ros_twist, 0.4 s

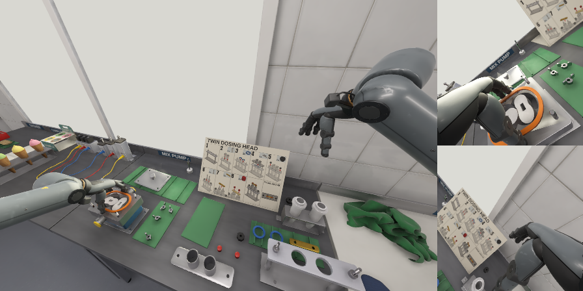R 530 -276 423, 0 0 -100, 100 0 0, 96, tips 17 -13 122, 29 106 123, 6 107 125, -18 107 121. L 518 468 116, -1 1 -100, -97 25 1, 90, tips 16 6 123, 28 -99 124, 6 -101 124, -13 -42 58. Base. Camera 139 3 657, 83 3 -55, 4 -100 0

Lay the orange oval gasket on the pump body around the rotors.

right_twist: {linear: {x: 0.000, y: 0.000, z: 0.000}, angular: {x: 0.00, y: 0.00, z: 0.00}}
right_gripper: {position: 0.096}
right_thumb: {thumb_x: 0.000, thumb_y: 0.000, thumb_z: 0.000}
right_index: {index_x: 0.000, index_y: 0.000, index_z: 0.000}
right_middle: {middle_x: 0.000, middle_y: 0.000, middle_z: 0.000}
right_ring: {ring_x: 0.000, ring_y: 0.000, ring_z: 0.000}
left_twist: {linear: {x: -0.002, y: -0.002, z: -0.006}, angular: {x: 0.00, y: 0.02, z: 0.00}}
left_gripper: {position: 0.094}
left_thumb: {thumb_x: -0.002, thumb_y: 0.022, thumb_z: -0.003}
left_index: {index_x: 0.000, index_y: -0.015, index_z: -0.002}
left_middle: {middle_x: 0.000, middle_y: -0.006, middle_z: -0.002}
left_ring: {ring_x: 0.000, ring_y: 0.000, ring_z: 0.000}
cmd_vel: {linear: {x: 0.000, y: 0.000}, angular: {z: 0.000}}
